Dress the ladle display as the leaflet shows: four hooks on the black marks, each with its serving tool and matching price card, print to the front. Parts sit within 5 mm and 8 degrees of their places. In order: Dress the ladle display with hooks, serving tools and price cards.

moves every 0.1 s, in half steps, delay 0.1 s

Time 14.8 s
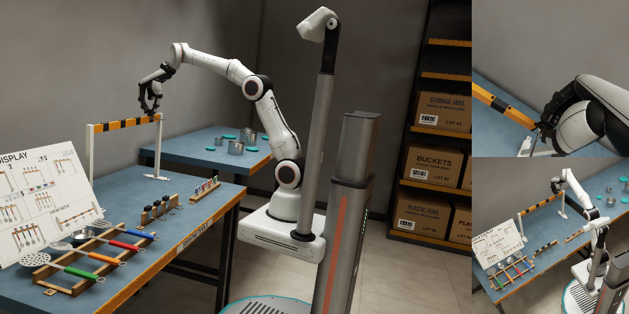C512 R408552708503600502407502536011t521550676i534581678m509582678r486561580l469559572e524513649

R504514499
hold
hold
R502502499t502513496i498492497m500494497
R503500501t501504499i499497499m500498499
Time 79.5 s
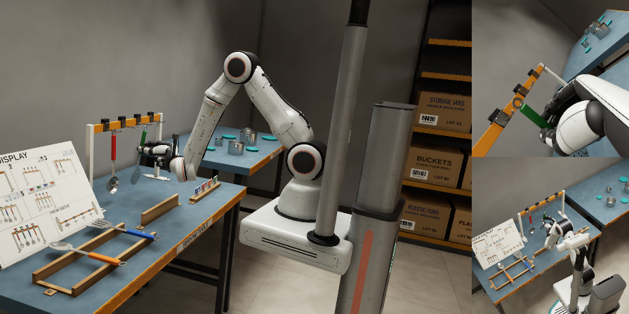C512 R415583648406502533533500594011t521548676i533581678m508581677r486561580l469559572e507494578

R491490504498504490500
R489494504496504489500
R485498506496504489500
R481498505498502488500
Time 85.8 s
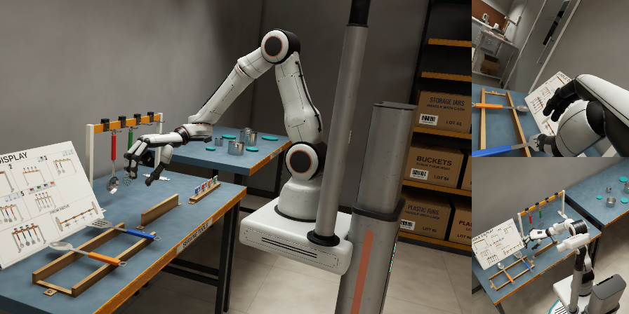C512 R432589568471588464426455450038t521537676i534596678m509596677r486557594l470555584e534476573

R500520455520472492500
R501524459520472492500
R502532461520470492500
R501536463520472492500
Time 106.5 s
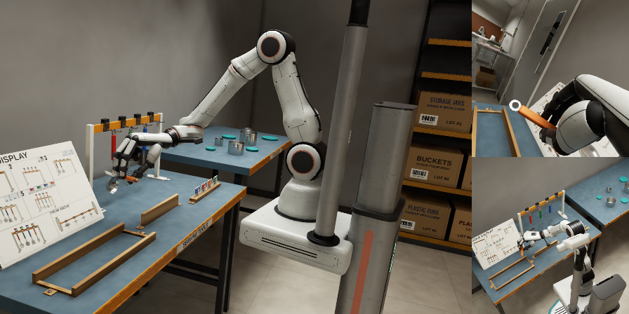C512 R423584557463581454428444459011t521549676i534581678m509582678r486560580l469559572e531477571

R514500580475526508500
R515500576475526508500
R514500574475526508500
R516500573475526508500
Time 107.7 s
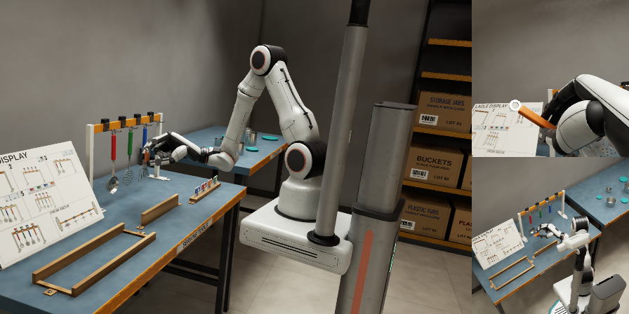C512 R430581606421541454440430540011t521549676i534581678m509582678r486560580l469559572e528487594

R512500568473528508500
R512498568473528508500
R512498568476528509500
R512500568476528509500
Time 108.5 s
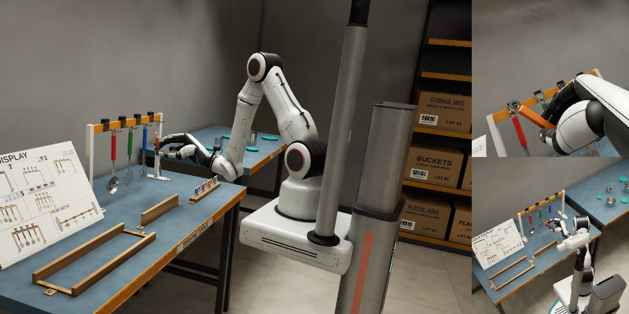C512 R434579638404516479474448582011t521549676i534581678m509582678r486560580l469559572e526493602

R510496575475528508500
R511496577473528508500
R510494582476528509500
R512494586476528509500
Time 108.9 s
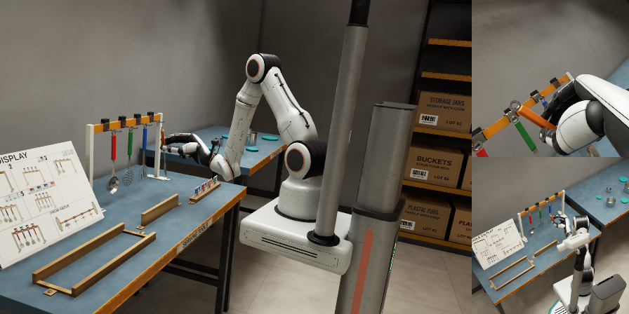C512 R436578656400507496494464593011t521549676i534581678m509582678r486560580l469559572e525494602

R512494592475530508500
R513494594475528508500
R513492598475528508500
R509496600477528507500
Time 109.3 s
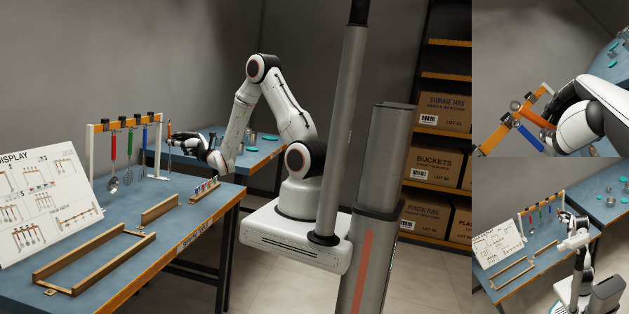C512 R439577678401501515515483597011t521549676i534581678m509582678r486560580l469559572e525494603

R497506591479524506500
R484520579482520503500
R474528555487514501500
R470530529492510501500
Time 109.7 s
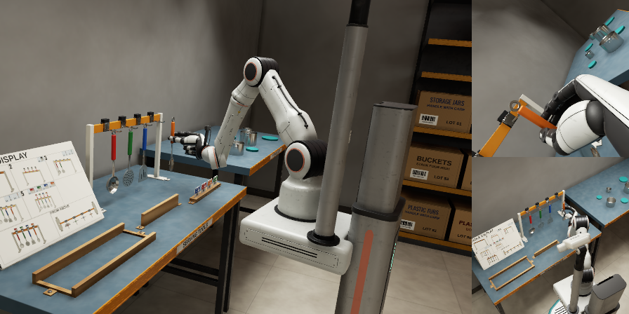C512 R437579698404500530530497595011t521549676i534581678m509582678r486560580l469559572e524497605

R483518511
R494504500
hold
hold
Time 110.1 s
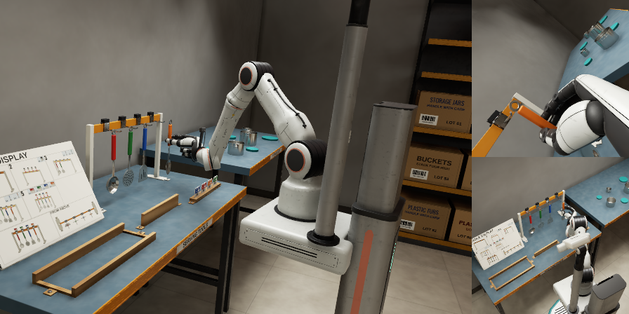C512 R434583701405500533533500595011t521549676i534581678m509582678r486560580l469559572e520501606

hold
hold
R499498498
R499498496
hold
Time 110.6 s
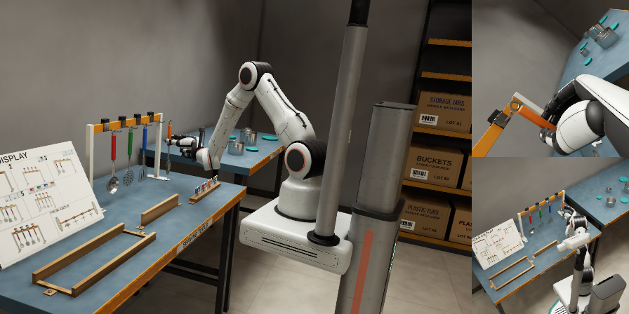C512 R434583701406500533533500594011t521549676i534581678m509582678r486560580l469559572e520501606

hold
hold
R490496502
R479494506501502502500
R471496509
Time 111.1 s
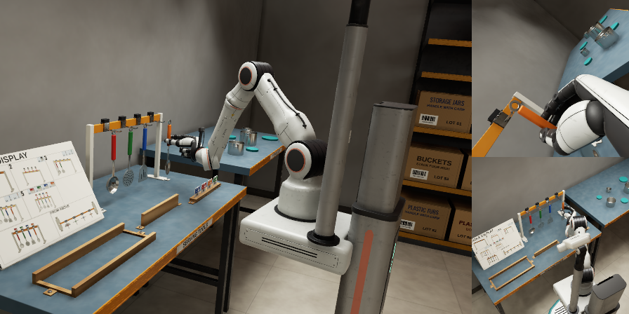C512 R433583701406500533533500594011t521549676i534581678m509582678r486560580l469559572e519501606

R469502508500502500500
R463504510
R461508511500502500500
R468506510
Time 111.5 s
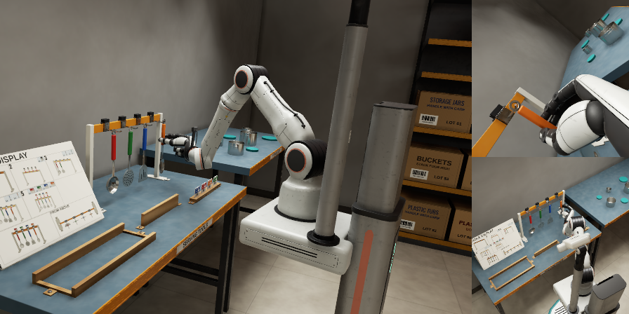C512 R425583703406499534534500594011t521549676i534581678m509582678r486560580l469559572e515505606

R479506506
R490504502
R497506499
hold
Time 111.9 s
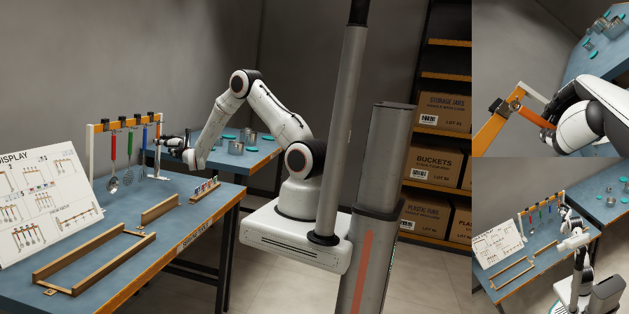C512 R420585705406499534534500594011t521549676i534581678m509582678r486560580l469559572e512509607

hold
R502500499t503529489i497485495m499485493r500501500
R502502499t501510497i499495498m499495498
Rt500499500i500501500m500501500r500499500
Rt500499500i500501500m500501500r500499500
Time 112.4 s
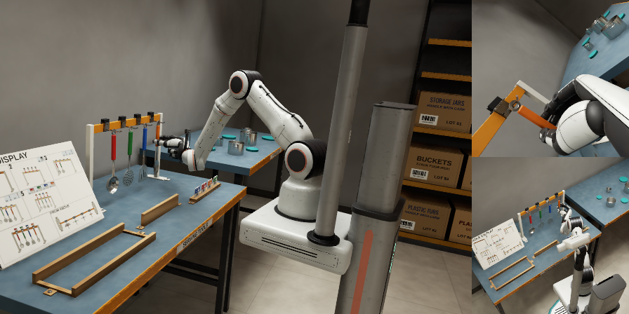C512 R420586705406499534534500594012t522548676i534582678m509582678r486561580l469559572e512509607

Rt500499500i500502500m500502500
Rt499499500i500502500m500502500
Rt499496500i500506500m500506500r500500502l500499502
R506498498i500505500r500499503
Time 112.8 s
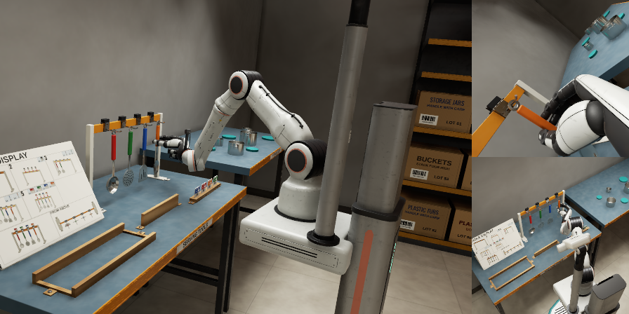C512 R420586705406499535535500594017t522546676i534585678m509585678r486560580l469559572e512509608

R519498493t500498500i500503500m500503500r500498508l501497507
R535496486l501498504
R554496479499502498500t500501500l501498507
R565496475499502492500r500500503l501499506
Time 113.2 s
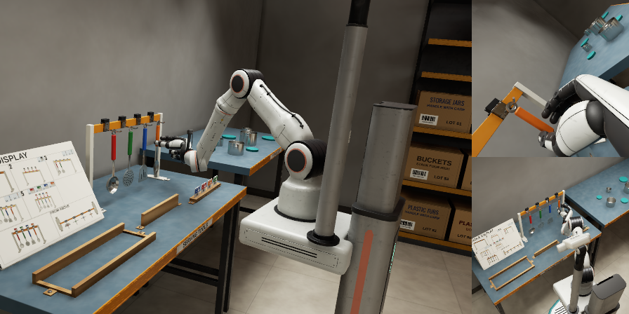C512 R424586704406500535535500594025t521543676i534589678m509590678r486558587l469556578e514507607

R561494476500504478500r500500503
R550492480501506470500r500500503
R542492481501506463500r499500503l500500501
R538494483500504461500r499500503l500500501
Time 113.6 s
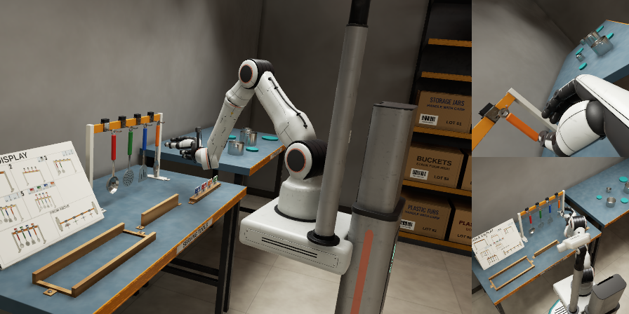C512 R436586699408513538538495592024t521544676i534589678m509590678r486558591l470555584e520498603

R534492482503502463500
R533494485501500463500r500500501
R533496485500498461500
R531496486501496463500
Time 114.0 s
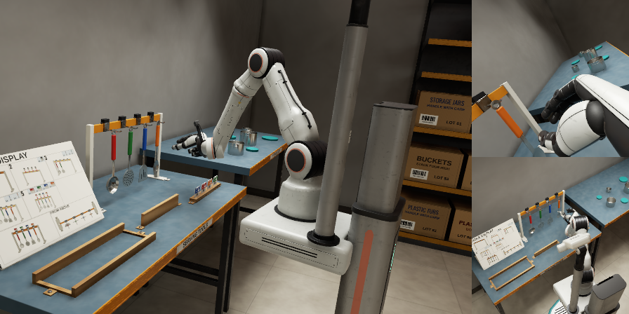C512 R445587696417538541537484591024t521544676i534589678m509590678r486557594l469555585e527488596

R529496487501494463500
R529496487499494464500
R529498487499492464500
R527498487500490466500
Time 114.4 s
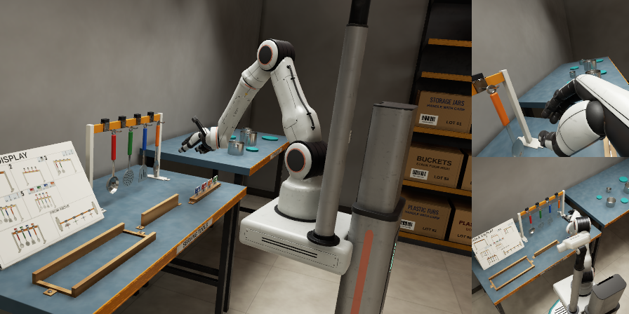C512 R452588693429560538528474593024t521544676i534589678m509590678r486557594l469555585e534482589

R525498488498488467500
R525500488498488467500
R526500490497486469500
R523500489497484469500
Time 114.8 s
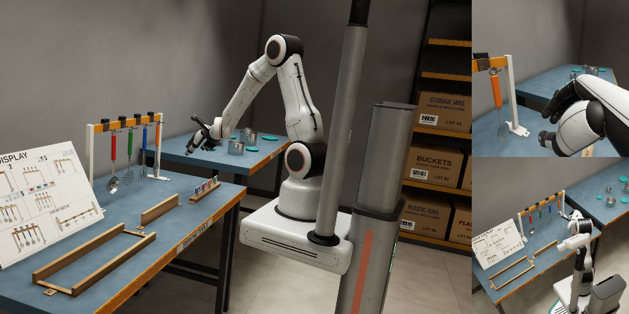C512 R458589690445577532513470594024t521544676i534589678m509590678r486557594l469555585e539478584

R524500491497482471500
R523502489495480472500
R524502491495480472500
R524502491496480474500
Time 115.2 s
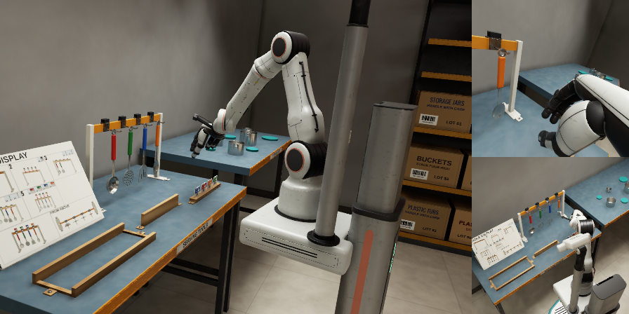C512 R464590688460588523493472596024t521544676i534589678m509590678r486557594l469555585e543476581

R524502491497476475500
R523504489498474477500
R525504488496474478500
R525504488496474478500
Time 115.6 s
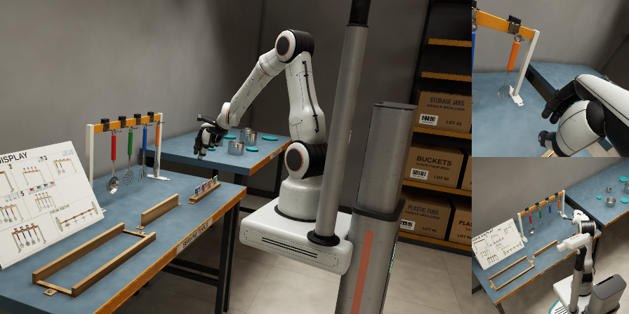C512 R470592685474595516472477593024t521544676i534589678m509590678r486557594l469555585e546475580

R526502490496474480500
R526504490495472483500
R527506487496472484500
R527506487498470488500
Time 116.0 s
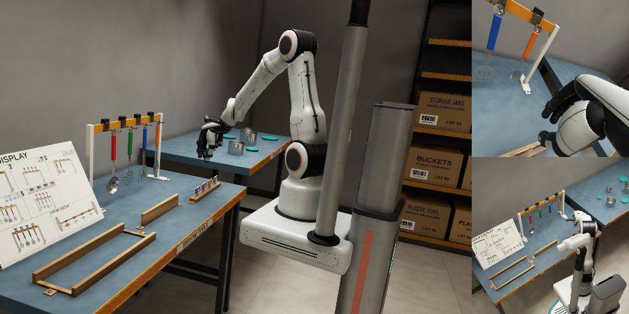C512 R476593683487599509450486586024t521544676i534589678m509590678r486557594l469555585e549474580

R527504487498470490500
R529504487498468490500
R531508486498468490500
R533508485497470493500
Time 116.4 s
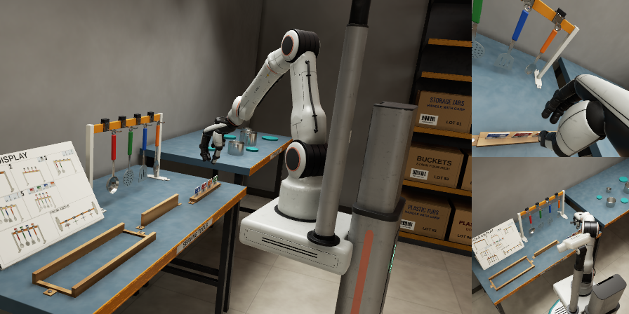C512 R483595679495600506429493570024t521544676i534589678m509590678r486557594l469555585e551474581

R535510484499470496500
R537510485499470498500
R538514483499470498500
R538520483500470500500
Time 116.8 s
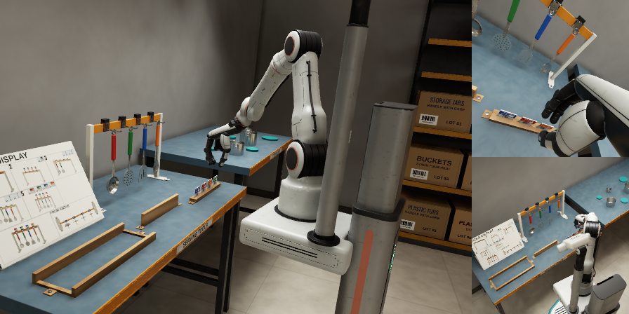C512 R490597677497600505416495554024t521544676i534589678m509590678r486557594l469555585e553474582

R535528484499474503500
R533534485497478503500
R523538489494484502500
R513536495
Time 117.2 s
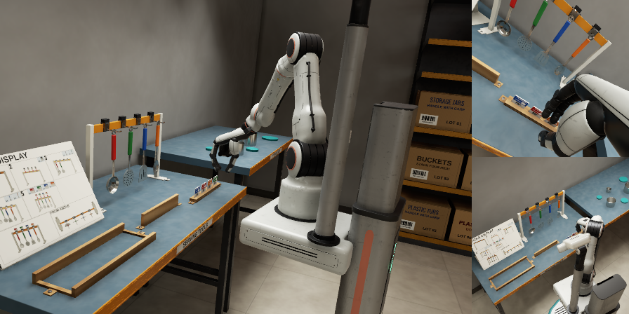C512 R497603673495600504407494536024t521544676i534589678m509590678r486557594l469555585e555476587

R506522498497498499500
hold
hold
R499498498500500500500
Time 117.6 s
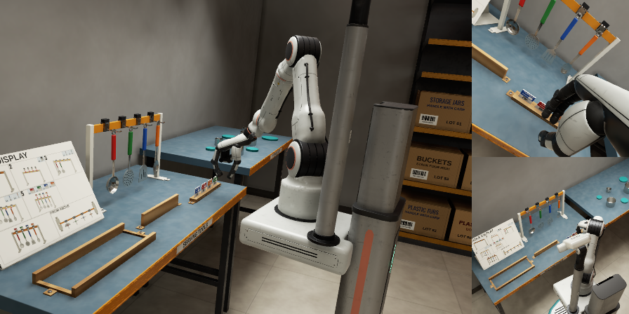C512 R499608673495600502406495533024t521544676i534589678m509590678r486557594l469555585e555477591

B501499500
B509496500
B522491500
B536485500
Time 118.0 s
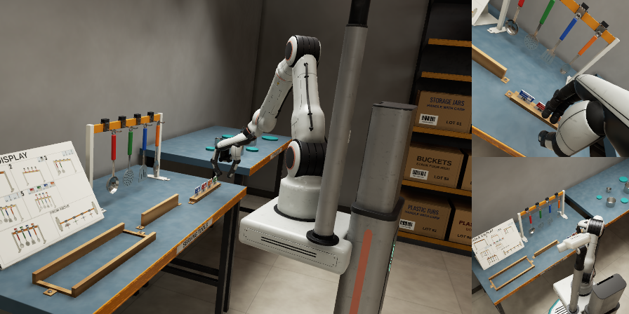C512 R496608676495600502406494533024t521544676i534589678m509590678r486557594l469555585e552477595

B544481500
B546480500
B539483500
B527488500
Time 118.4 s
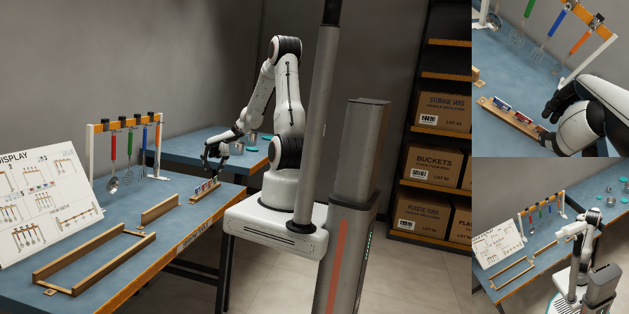C512 R484608691495600502406495533024t521544676i534589678m509590678r486557594l469555585e542477607

B512495500
hold
hold
hold
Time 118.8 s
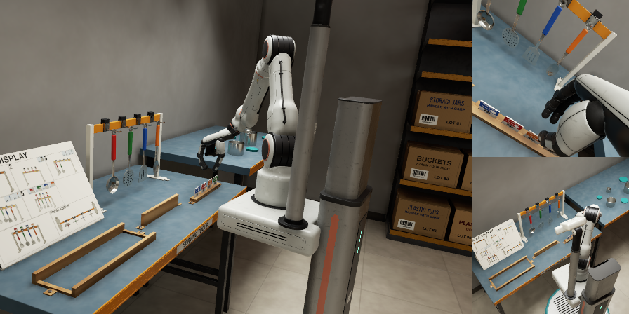C512 R482608695495600502406495533024t521544676i534589678m509590678r486557594l469555585e537477613

hold
hold
R502498499
hold
hold
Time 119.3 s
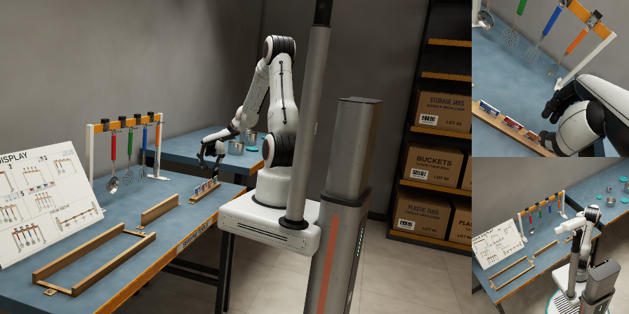C512 R481608695495600502406495533024t521544676i534589678m509590678r486557594l469555585e537477613

hold
R506526504t500505500i500494500m500494500
R508552510
R507562508i500494499m500494499
R503552503t500504500i500494499m500494499
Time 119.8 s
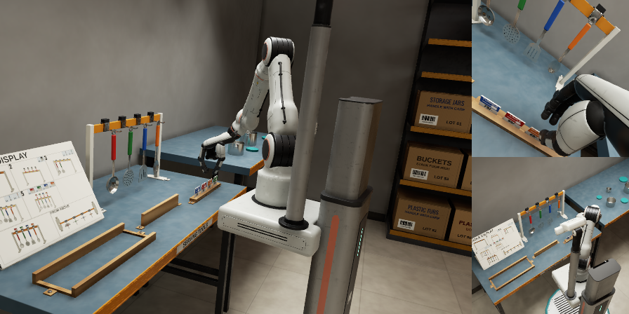C512 R482614696495600501406495533016t521547677i534585678m509585678r486557594l469555585e536480618

R502546499t500504500i500495500m500494500
R501540497t500504500i500496500
R501528497t500504500i500496500m500495500
R501514497t500504500i500495500m500495500
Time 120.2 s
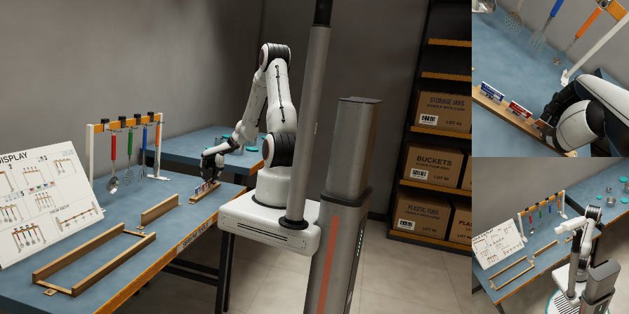C512 R483625697495600501406495533005t521552677i534579678m509578678r486557594l469555585e535484625

Rt500504500
Rt500501500i499500500m499499500
Rt501507498i499498499m499497498r500500499l501500499
R500496500t501512496i498496498m499494497r500500496l501501496
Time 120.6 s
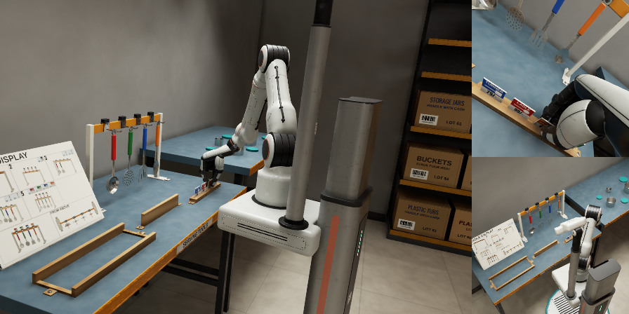C512 R483627697495600502406495533000t521554677i534575678m509575679r486557594l469555585e535485626

R500482500t501515495i498493497m500493496
R499464498r500500496l501501496
R499442498i499493497m499492496r500500496l501501496
R496424500r500501496
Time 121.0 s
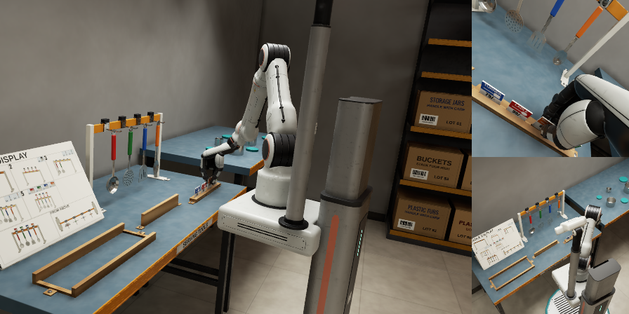C512 R483622697495600502406495533000t521556676i533575678m509574678r486557589l470556580e536482621

R484408502i499493498r500501496l500501497
R471402503r500501496l500501497
R457404504499500498500
R448410505t501514495r500501496l500501497
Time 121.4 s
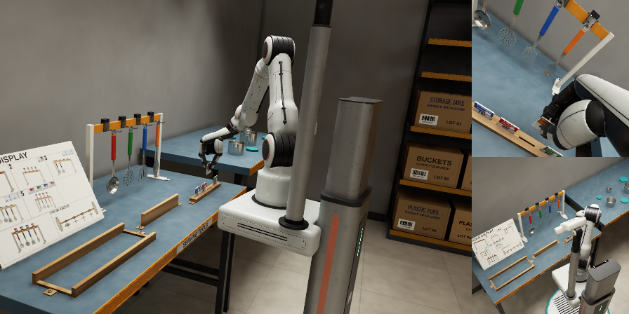C512 R479604697495600502406495533000t521556676i534575678m508574678r486558584l470558576e537477613

R443414507497500499500
R438414507497500499500
R436414508499500498500r499502498l500501499
R440416506499500498500
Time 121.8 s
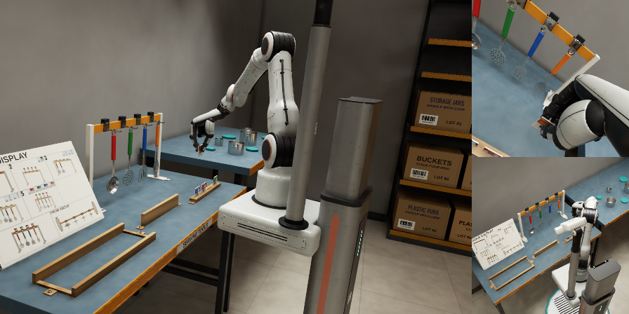C512 R467585699496600501406496533000t521556676i534574678m508574678r486559581l469559573e535475606

R440416506
R438414507500500500500
R438414507
R436414508500500500500
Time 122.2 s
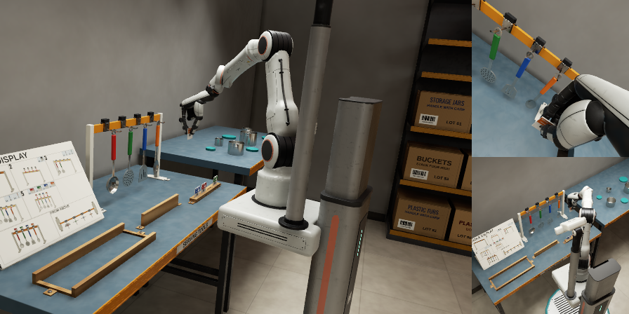C512 R453567700498600501406498533000t521556676i534574678m508574678r485560579l469560572e532475605

R438416507499500498500
R436418508
R430426512
R419438517
